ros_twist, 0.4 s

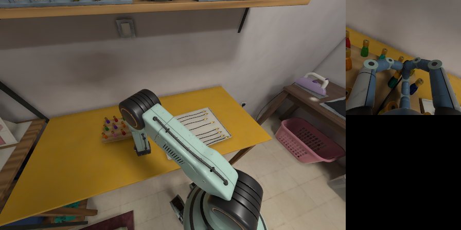R 602 72 99, 96 -29 -4, -29 -96 -6, 4, tips 0 -10 132, 9 5 132, -2 8 131. Base. Head -34 49. Camera 37 166 713, 55 -37 -75, -56 -83 0

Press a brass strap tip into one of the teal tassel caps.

twist: {linear: {x: 0.000, y: 0.000, z: 0.009}, angular: {x: 0.00, y: 0.00, z: 0.00}}
gripper: {position: 0.022}
thumb: {thumb_x: 0.000, thumb_y: -0.062, thumb_z: 0.028}
index: {index_x: 0.068, index_y: 0.039, index_z: 0.044}
middle: {middle_x: -0.074, middle_y: 0.040, middle_z: 0.045}
cmd_vel: {linear: {x: 0.000, y: 0.000}, angular: {z: 0.000}}
head: {pan: 0.00, tilt: 0.00}
